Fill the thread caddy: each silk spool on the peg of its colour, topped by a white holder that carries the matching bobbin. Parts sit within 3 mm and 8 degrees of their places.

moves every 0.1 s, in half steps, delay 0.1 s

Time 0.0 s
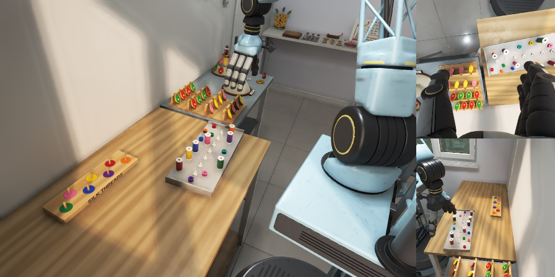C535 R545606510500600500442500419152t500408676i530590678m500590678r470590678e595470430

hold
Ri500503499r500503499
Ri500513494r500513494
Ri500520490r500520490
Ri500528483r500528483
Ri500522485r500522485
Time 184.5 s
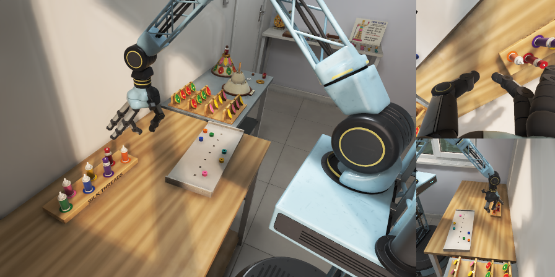C535 R455644467499600498410498455026t500475676i530622659m500523678r470625657e537496441

R592498564502508499500e556482522
R592498564500508500500e555482520
R592498564500508500500e553484521
R592502564499508498500
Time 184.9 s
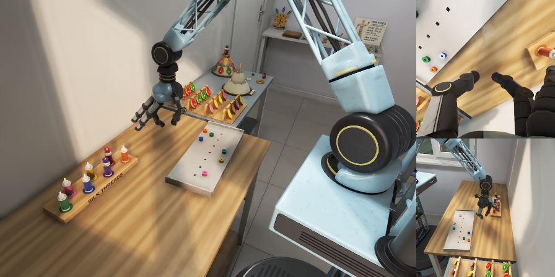C535 R474644481499600499408498461026t500475676i530624657m500523678r470625657e549492445

R592502564500508500500
R592502564502508499500
R589510563502508499500
R583530556500506500500
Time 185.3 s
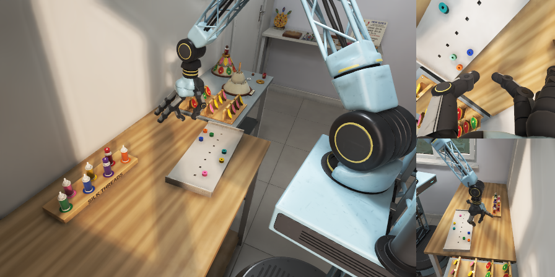C535 R494644495499600499406498466026t500475676i530625657m500523678r470625657e560490450

R571554549500506500500
R549572535
R528574519
R513558509502502499500
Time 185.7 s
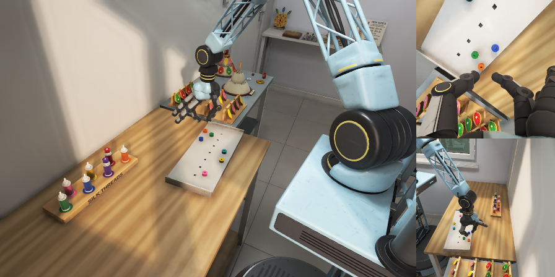C535 R507657504498600499405498469026t500475676i530625657m500523678r470625657e562498459

R505534503
R499514498
hold
hold
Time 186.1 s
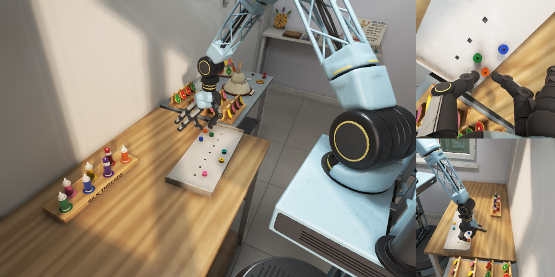C535 R508663505499600500404498470026t500475676i530625657m500523678r470625657e560500461

R500506500
R498512501
R498516501
R500514500
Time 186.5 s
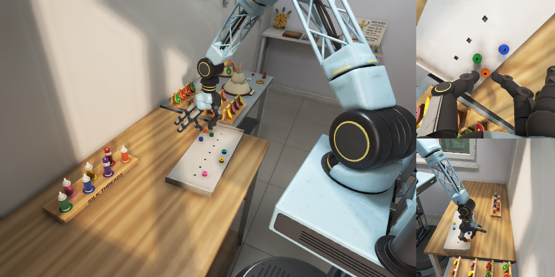C535 R508665505499600500405499470026t500475676i530625657m500523678r470625657e559502462

R501512498
R500508500
hold
R500502500
hold
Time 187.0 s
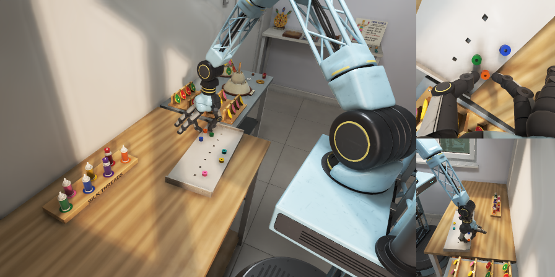C535 R508667505499600500405499470025t500475676i530625657m500523678r470625657e559502462

hold
Rt500503500m500497500
Rt500504500m500496500
Rm500496500
Rt500504500m500496500
Rt500502499i500499501m500497499r500499501
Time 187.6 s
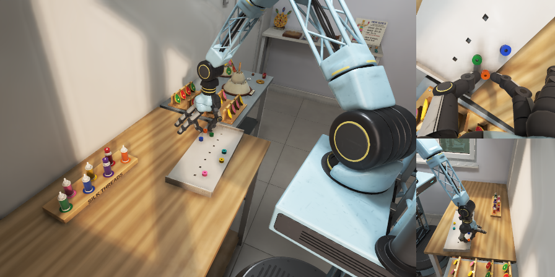C535 R508667505499600500405499470019t500478676i530625657m500520678r470625657e559502462

Rt500504499i500493506m500493498r500493506
R498496499
R499482498t500504499i500492506r500492506
R495460497t500505499i500492506r500492506
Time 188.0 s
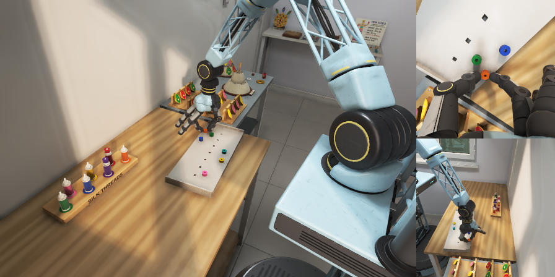C535 R508665505499600500405499470016t500478675i530618663m500518677r470618663e559501461

R487434491i500492506r500492506
R472418481i500492505r500492505
R456414466i500492505m500494498r500492505
R438428454i500492505r500493504
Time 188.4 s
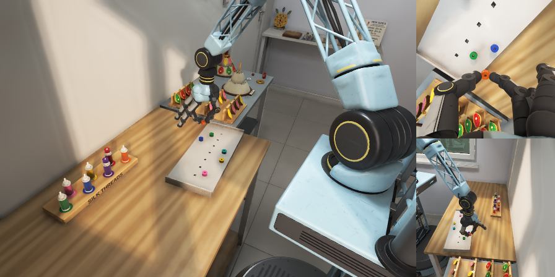C535 R502650501498600500405498470016t500479676i530608669m500518678r470608670e561492453

R428452447i500492504r500493504
R420476441
R420492441
R420498441
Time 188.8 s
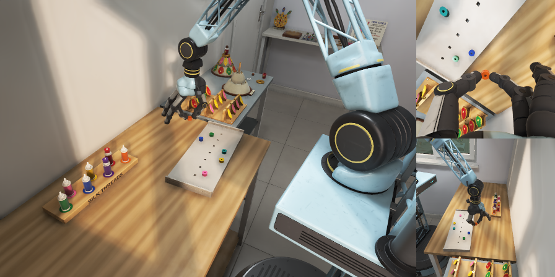C535 R486643489499600500404499470016t500479676i530600673m500518678r470601673e553489445

R420500441
R420500441
R420500441
R420502441
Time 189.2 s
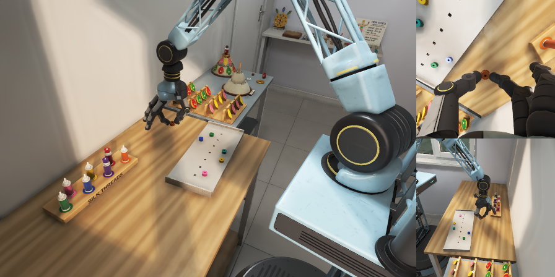C535 R469643476499600500404499470016t500479676i530600673m500518678r470601673e543491440

R420500441
R422500440
R422500440
R420500443
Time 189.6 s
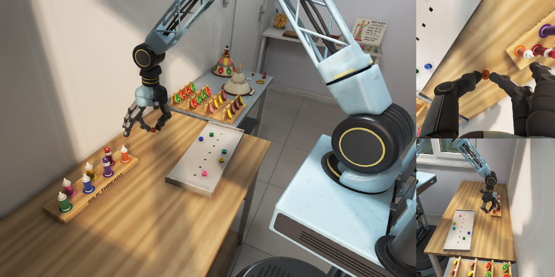C535 R452643463499600500404499471016t500479676i530600673m500518678r470601673e532495434

R420498443
R425504445
R433510450
R448516460
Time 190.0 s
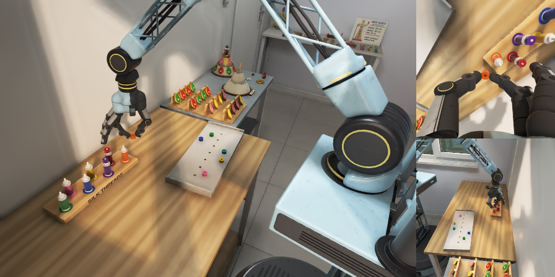C535 R436644451499600500404499471016t500479676i530600673m500518678r470601673e522500429

R466516474
R482512488
R495506495
R499500498498498501500
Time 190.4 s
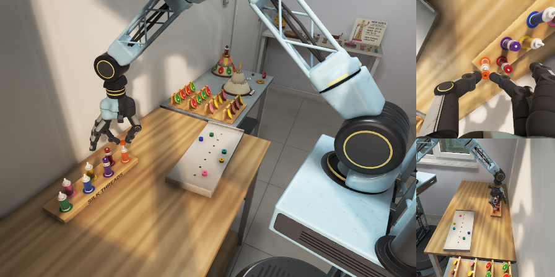C535 R431647448499600500404499471016t500479676i530600673m500518678r470601673e518503427

hold
R501500502500500500500
hold
R500504500
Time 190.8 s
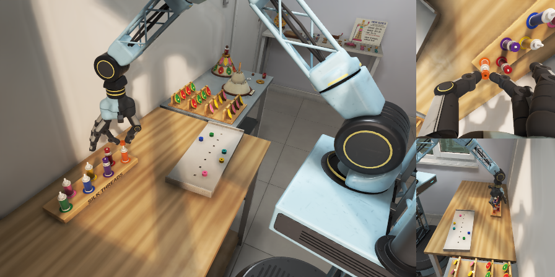C535 R431646448499600499405499470016t500479676i530600673m500518678r470601673e518503428

R500506500
R500510500
R500512500
R500512500
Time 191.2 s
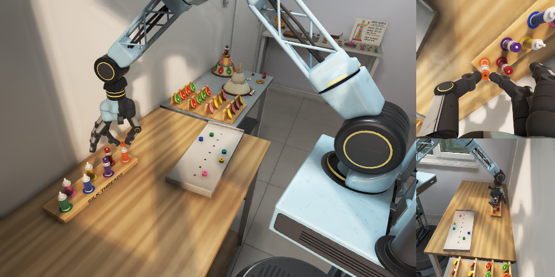C535 R431648448499600499405499470016t500479676i530600673m500518678r470601673e517504428

R500510500
R502510499
R502512499
hold
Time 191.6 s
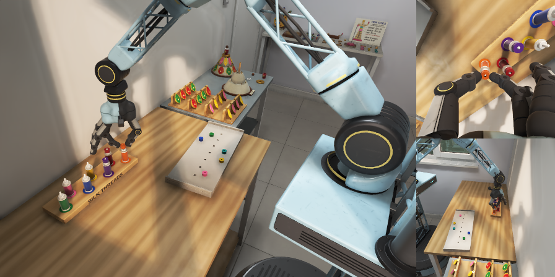C535 R431651448499600499405499470016t500479676i530600673m500518678r470601673e516505428

R500504500
hold
hold
Rm500495498r500499500
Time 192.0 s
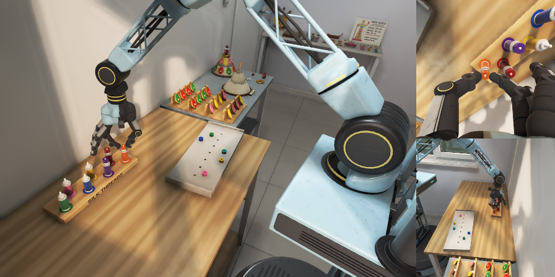C535 R431651448499600499405499470016t500479676i530600673m500518678r470601673e516505429

Rt500502499m500498499
Rt500499500m500501500r500501500
Rr500501500
Rt500499500
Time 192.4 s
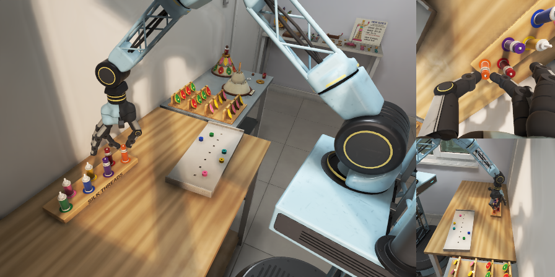C535 R431651448499600499405499470020t500477676i530600673m500520678r470601673e516505429

Rt500499500m500501500
Rt500497500m500502500
Rt500496500m500503500
Rt500497500i500503498r500503498
Ri500513493r500513492
Ri500518489m500501500r500516489
R500492500i500517489r500516489
R500482500i500512491m500501500r500512491e509492502
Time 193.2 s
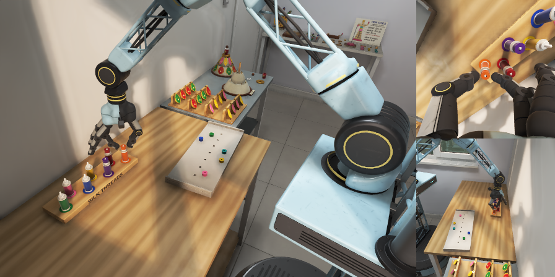C535 R431651448499600499405499470025t500475676i530614666m500523678r470614665e516505428

R502474499i500508494r500508494e513488501
R505474503e512486499
R517482510i500502498r500501498e517484502
R534492520e523484508
